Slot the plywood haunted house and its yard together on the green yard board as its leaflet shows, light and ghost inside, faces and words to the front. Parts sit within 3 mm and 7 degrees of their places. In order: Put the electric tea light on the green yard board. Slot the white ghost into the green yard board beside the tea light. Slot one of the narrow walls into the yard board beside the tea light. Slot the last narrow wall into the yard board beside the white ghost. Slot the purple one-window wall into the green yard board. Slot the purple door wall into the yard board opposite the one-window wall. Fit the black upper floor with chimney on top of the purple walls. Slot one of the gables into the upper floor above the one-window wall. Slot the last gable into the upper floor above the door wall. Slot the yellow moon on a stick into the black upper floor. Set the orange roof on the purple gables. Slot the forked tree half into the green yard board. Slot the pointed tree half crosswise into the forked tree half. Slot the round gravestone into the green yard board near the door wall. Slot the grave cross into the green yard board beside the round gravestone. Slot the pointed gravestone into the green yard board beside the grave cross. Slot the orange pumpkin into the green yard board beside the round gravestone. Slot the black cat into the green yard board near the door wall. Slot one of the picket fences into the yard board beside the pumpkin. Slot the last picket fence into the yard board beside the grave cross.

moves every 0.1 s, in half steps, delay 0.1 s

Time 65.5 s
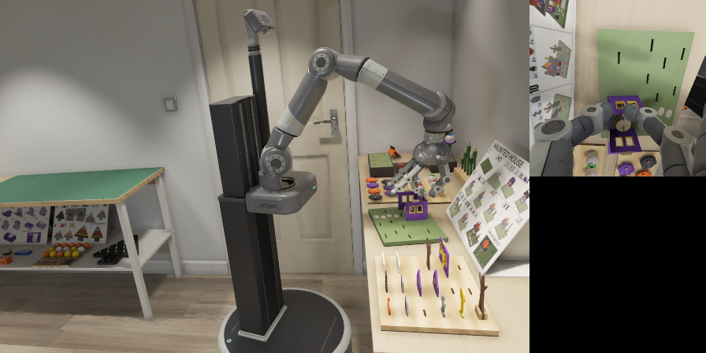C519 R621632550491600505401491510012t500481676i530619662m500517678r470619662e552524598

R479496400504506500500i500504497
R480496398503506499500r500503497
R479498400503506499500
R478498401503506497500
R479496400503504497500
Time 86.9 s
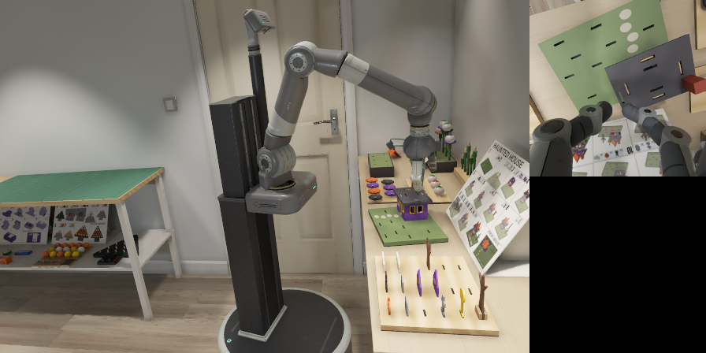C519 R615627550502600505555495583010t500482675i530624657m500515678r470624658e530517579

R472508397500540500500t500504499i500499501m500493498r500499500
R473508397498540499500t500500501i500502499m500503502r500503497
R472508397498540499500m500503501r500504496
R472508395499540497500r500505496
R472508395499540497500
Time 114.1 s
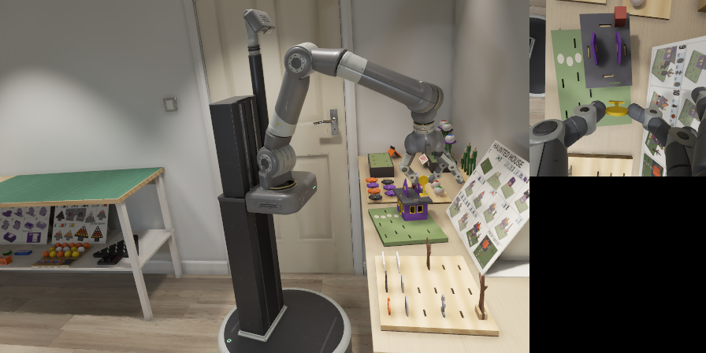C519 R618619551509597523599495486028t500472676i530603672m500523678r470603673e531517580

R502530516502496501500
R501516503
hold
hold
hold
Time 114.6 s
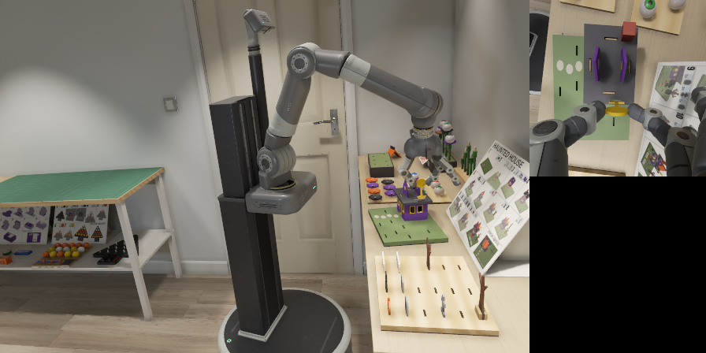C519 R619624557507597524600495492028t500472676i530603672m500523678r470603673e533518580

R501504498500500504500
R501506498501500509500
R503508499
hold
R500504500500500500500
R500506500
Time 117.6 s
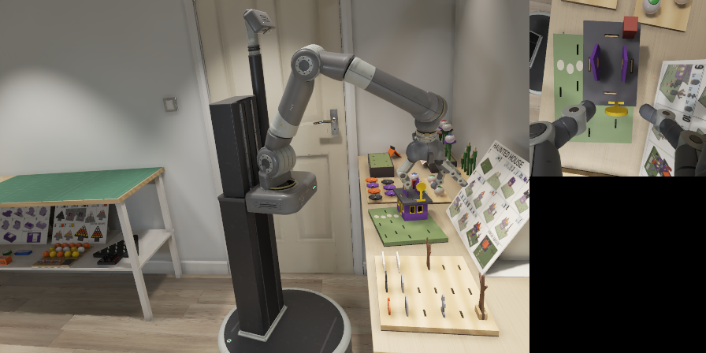C519 R619628557503597524600499492059t500458676i530624658m500540678r470624658e536519578

R500484496
R502464490
R503448499500502500500
R505440519502506501500
R510456551504510500500
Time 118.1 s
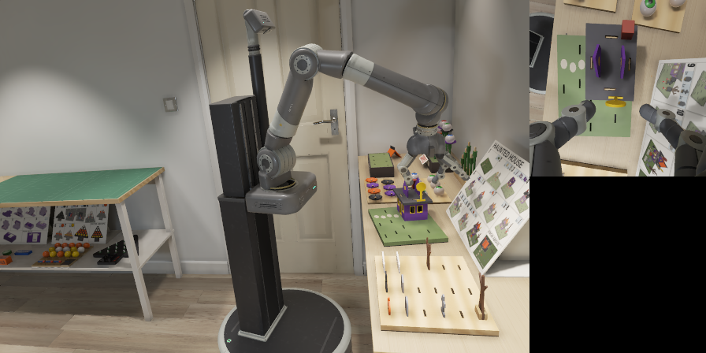C519 R619619556503597524600499490059t500458676i530624657m500540678r470624657e533518581

R513488582504516500500
R515508600504518500500
R514512606505518498500
R512514606507520498500
R513512604507520498500
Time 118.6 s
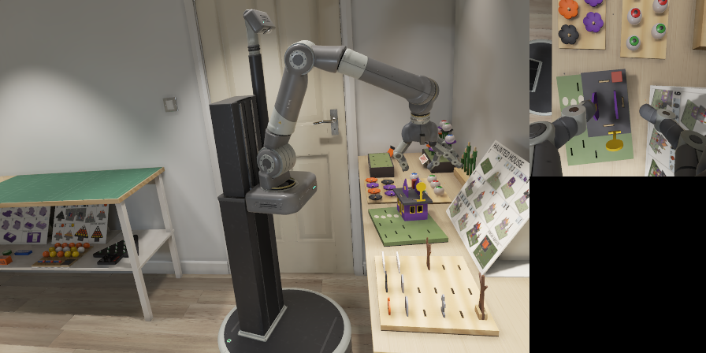C519 R623617581508596527597499475059t500458676i530624657m500540678r470624657e530514590

R515512605506520496500
R514512606506520496500
R512512606506520496500
R515512605506520496500
R515512605504518495500
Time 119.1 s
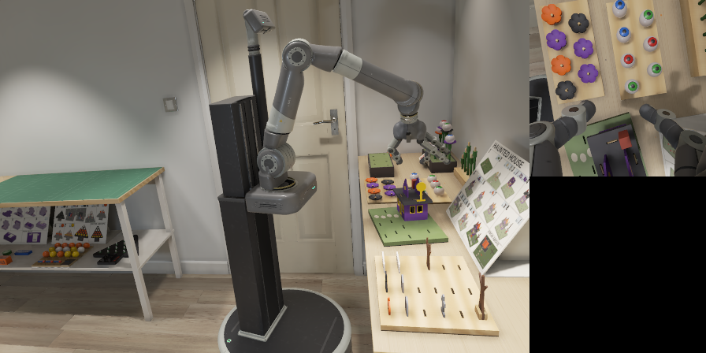C519 R628621610516594530590499456059t500458676i530624657m500540678r470624657e528513597

R512512606504518495500
R514512606506520496500
R515512605506520496500
R513514604504520495500
R512512606505520493500
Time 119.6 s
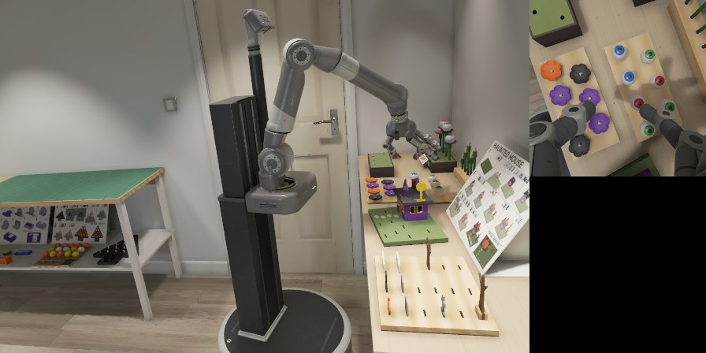C519 R632624639524592530580498440059t500458676i530624657m500540678r470624657e531513604

R514512606505518493500
R515512605504518495500
R517512605504520495500
R515512605503520493500
R513512604503520493500
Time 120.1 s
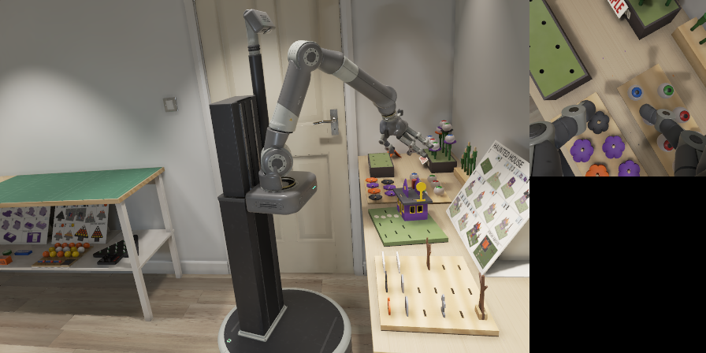C519 R636628665532590528569498427059t500458676i530624657m500540678r470624657e536515611

R513514604505520493500
R514512602503518493500
R515512600502518494500
R515512600502520494500
R516512603501520492500
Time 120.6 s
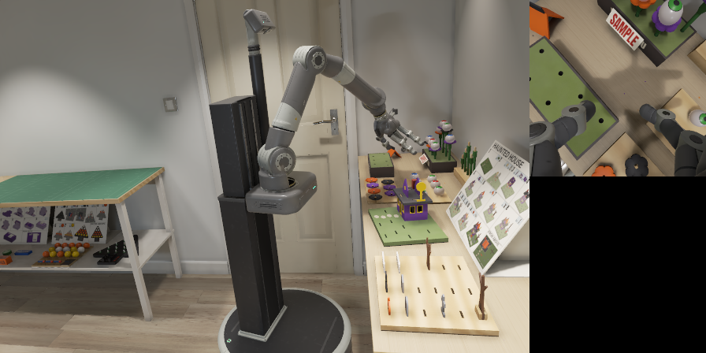C519 R641631694541588524554497416059t500458676i530624657m500540678r470624657e542520629

R515512605501520492500
R515512605503520493500e505546586
R517514605503520493500e505552586
R517514605501520492500
R514512606501520492500
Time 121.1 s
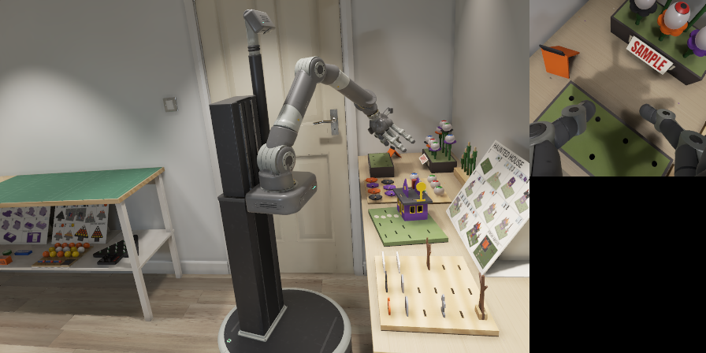C519 R646635726550585516535497406059t500458676i530624657m500540678r470624657e544536658

R514512606501520492500
R517512601501518492500
R515512589500516494500
R514512580500514494500
R517518567500512494500
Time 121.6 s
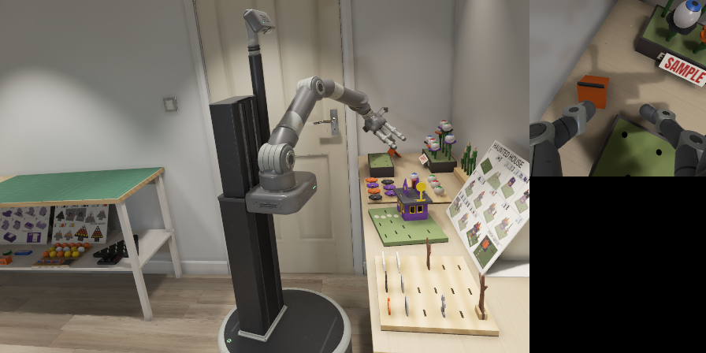C519 R650638751556583507519496402059t500458676i530624657m500540678r470624657e546555676

R526532549501508496500
R524530527
R514514508501500498500
hold
hold
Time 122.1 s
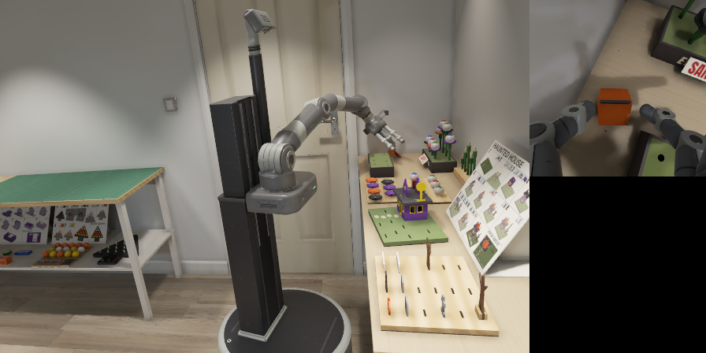C519 R654644762558581503512495401059t500458676i530624657m500540678r470624657e551577684

hold
R506508500501500498500
R512516502
R514522501
R514518501
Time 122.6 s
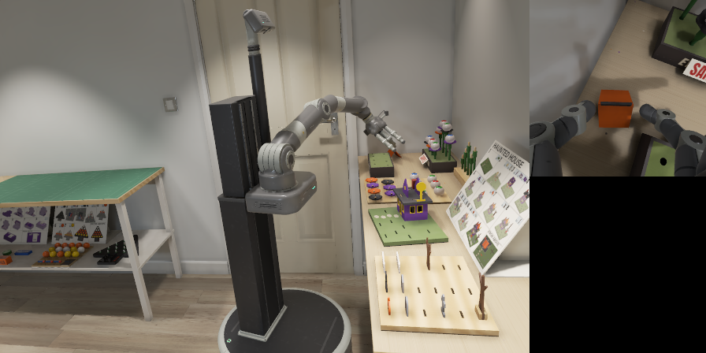C519 R656646762559581503512495401059t500458676i530624657m500540678r470624657e552579685

R508510501
hold
hold
hold
R502502501t500505500m500495500
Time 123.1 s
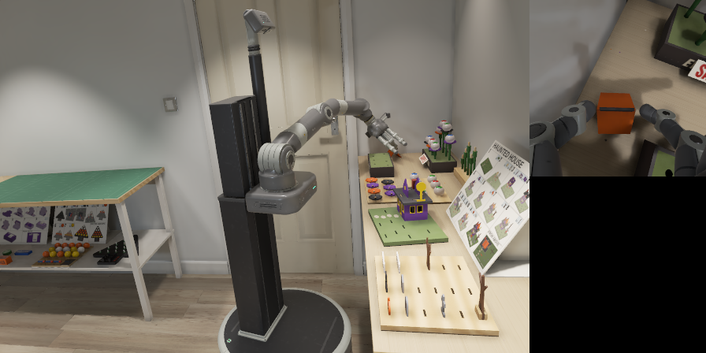C519 R658648763559581504512496401059t500458676i530624657m500540678r470624657e554583685

R504506501
Rm500495500
Rt500505500m500495500
Rt500505500m500495500
Rt500505500m500495500
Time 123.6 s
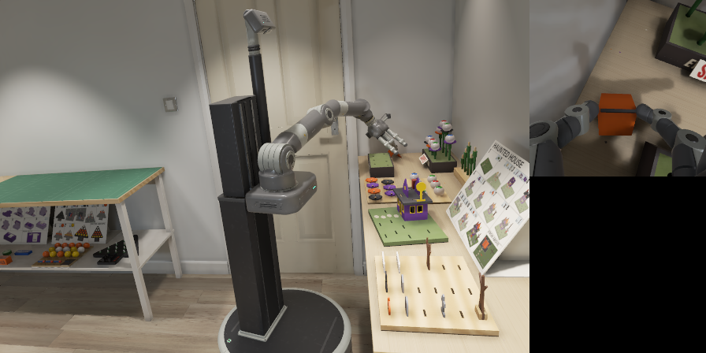C519 R658649763559581504512496401047t500464676i530624657m500534678r470624657e554584685

Rt500502500m500496499
R498496499t500506499i500495504m500488497r500495504
R488472498t500511497i500493506m500481494r500493506
R478442491t500513496i500492506m500480494r500493506
R478418479502498501500t500515496i500492506m500480494r500492506
R488416465500494500500i500492506r500492506
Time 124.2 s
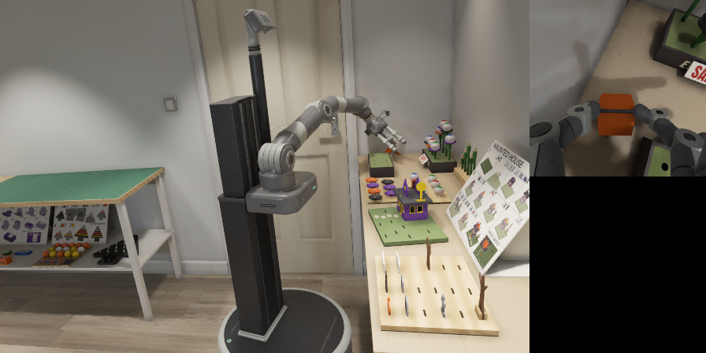C519 R655641762559580504512496401042t500465676i530617663m500531677r470618663e550571683

R492444450500490500500i500492505r500492506
R489476440499490502500i500492505r500492505
R487488435499488502500i500492505r500492505
R486488426499486502500i500492505r500492505
R483486412500484500500i500492504r500492505
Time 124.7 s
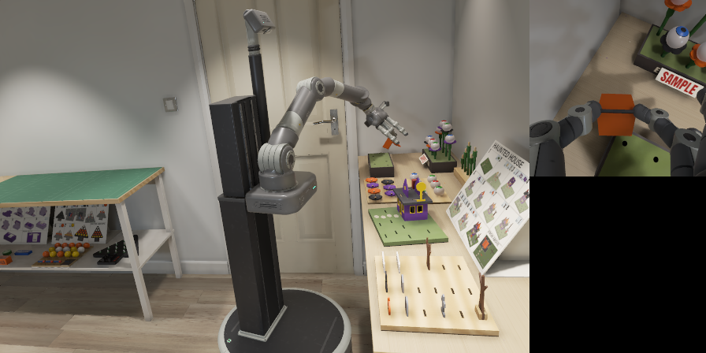C519 R652630747559580511523496403041t500466675i530606671m500531677r470606671e543546670

R481486400500482500500i500491504
R477486392499480502500
R478486391499478502500
R481486389499478502500
R480486391499480504500
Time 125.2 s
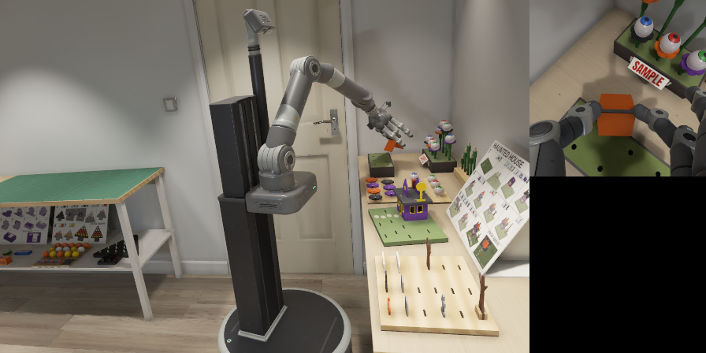C519 R646626719556580522541496409040t500467675i530596675m500531677r470599675e538525646

R479486393499480504500
R482486398499480502500
R484486404499480502500e481472422
R484488408499482502500e479478434
R485488412499482502500e478482440
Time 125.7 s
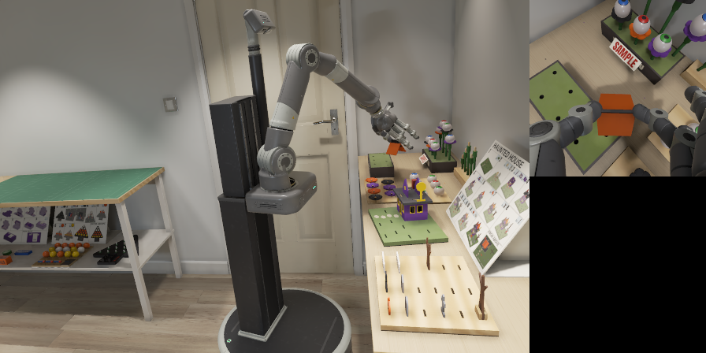C519 R641622693551580531556496417040t500467675i530596675m500530677r470599675e534516626

R488488416499484502500e479486449
R488490420499484502500e479488455
R486490420499484502500e477490459
R486490415501482503500e477492465
R484488408501480503500e476492469
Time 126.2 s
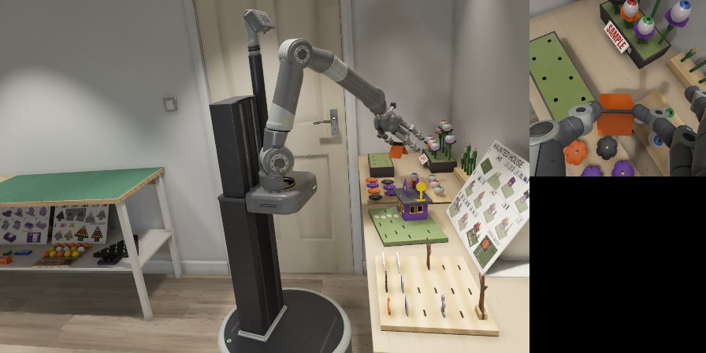C519 R636619668545580539570495428039t500467675i530596675m500530677r470599675e525512610

R483486401499480502500
R481484394499478502500
R482486392499478502500
R483486390499478502500
R483486390501478503500
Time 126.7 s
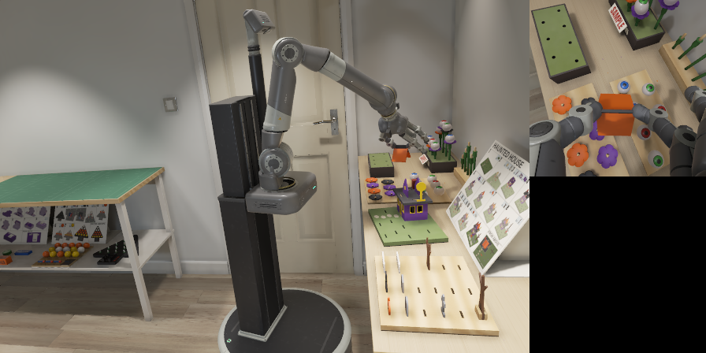C519 R631616643538581546581495442039t500467675i530596675m500530677r470599675e520510605

R483484390501478503500
R482486388499476502500
R481488389499476502500
R483488390499478502500
R483486390499478502500
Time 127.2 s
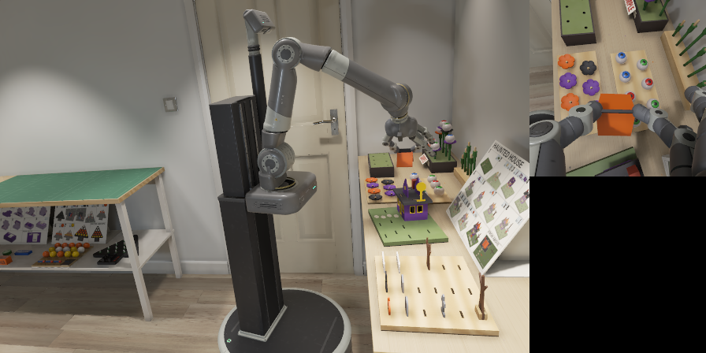C519 R624611610526580553592495462039t500467675i530596675m500530677r470599675e522511597

R481486389499478502500
R481486389499478504500
R482488388499478504500
R483496395499478502500
R484510404499480502500
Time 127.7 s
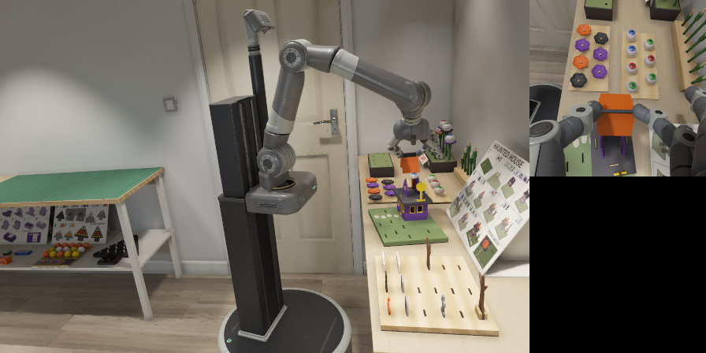C519 R619607581515581557598495482039t500467675i530596675m500530677r470599675e530515586

R490530438499486504500
R496548488
R499544514
R500524511
R500510500500500500500
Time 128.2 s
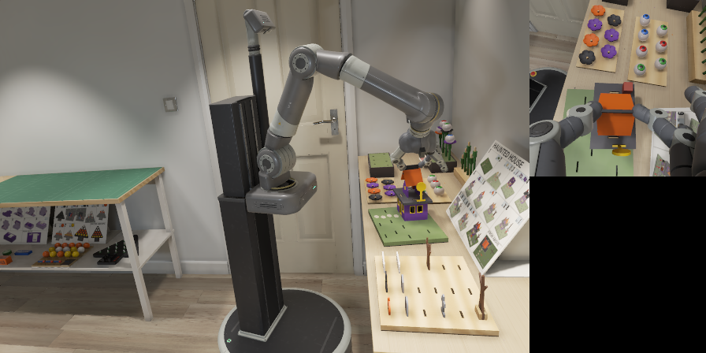C519 R617615572509581558599496490039t500467675i530596675m500530677r470599675e535518581

hold
hold
R500502500
R500508500499500502500
R502516501
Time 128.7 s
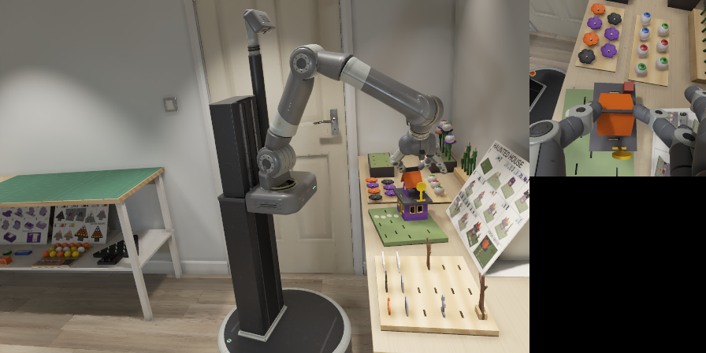C519 R617617572509581558599496490039t500467675i530596675m500530677r470599675e535519580

R502518501499498502500
R500516500
R500510500
hold
R500502500
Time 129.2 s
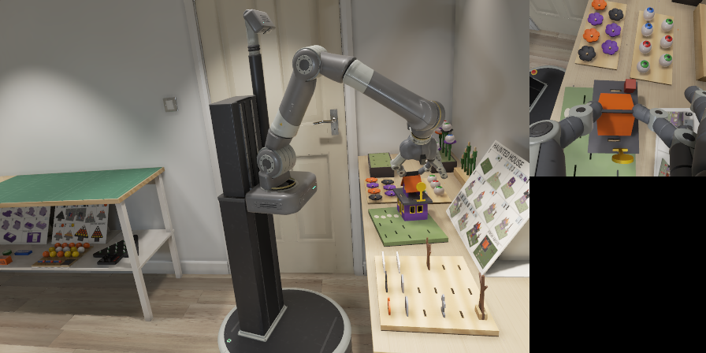C519 R617621572507581558600497491039t500467675i530596675m500530677r470599675e537520579

hold
R500500500
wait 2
R500500500
R500502500
R500504500
hold
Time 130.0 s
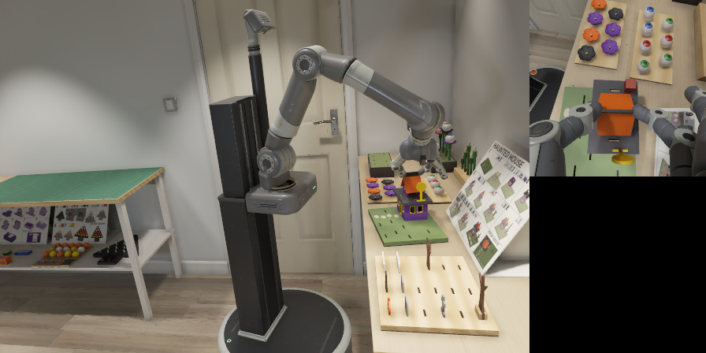C519 R617621572507581558600497491039t500467675i530596675m500530677r470599675e537520579

R500502500
hold
hold
hold
Rt500506499m500490498
Rt500501500m500499500
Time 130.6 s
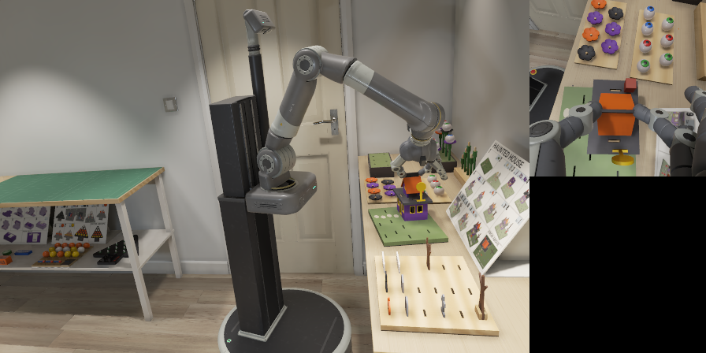C519 R617622572507581558600497491040t500467675i530596675m500531678r470599675e537520579

Rt500499500m500501500
Rt500498500m500501500
Rt500496499m500502499
Rt500494500i500508496m500504500r500507496
Rt500494500i500518490m500505500r500514491
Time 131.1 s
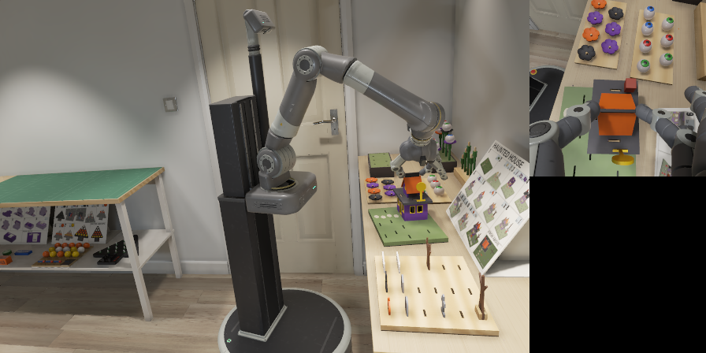C519 R617621572507581558600497491048t500463675i530596675m500534678r470599675e537520579

Rt500496500i500518490r500515491
Rt500499500i500519488m500502500r500514490
Ri500513491r500513490
Ri500509493r500510492
R500498500r500507494
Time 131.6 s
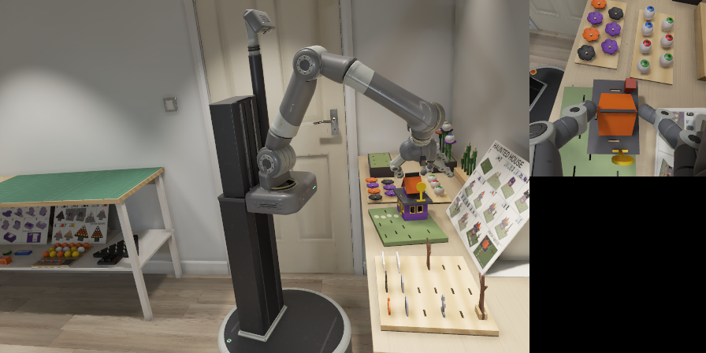C519 R617622572507581558600497491056t500459676i530623659m500538678r470621660e537520579

R500490494i500502498
R500476483
R499466474500502500500r500503497
R498462471i500503497
R500470478
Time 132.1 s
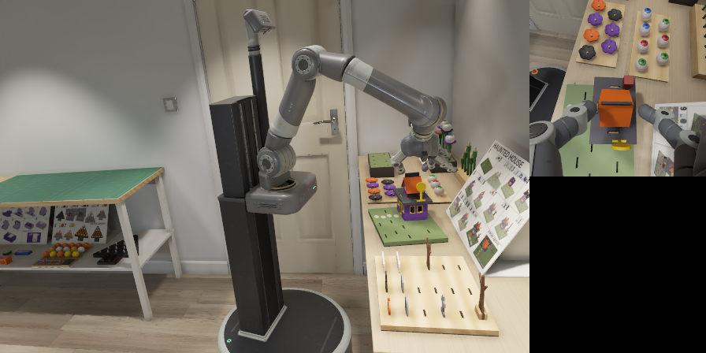C519 R617615567508581558599497490056t500459676i530622659m500538678r470622659e536520578

R501486492
hold
hold
hold
R493508469491502501500t500508500i500502498m500492500r500503498
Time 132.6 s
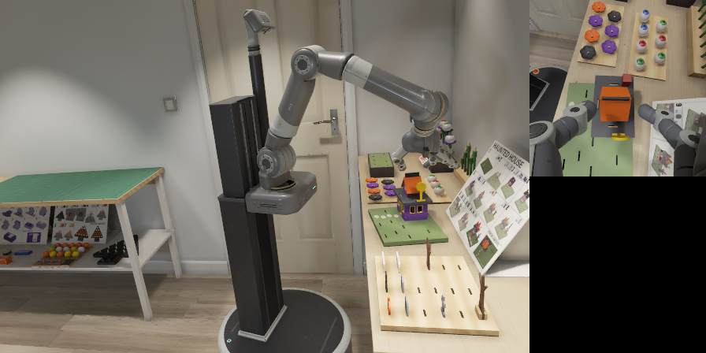C519 R617613566508581558599497490056t500459676i530623659m500538678r470622659e536520578

R483514438482504502500t500512500m500488500
R479518417478504500500m500488500
R476522407474506501500t500511500m500488500
R476524403471506502500t500511500m500488500
R476524403470506501500t500501500m500499499
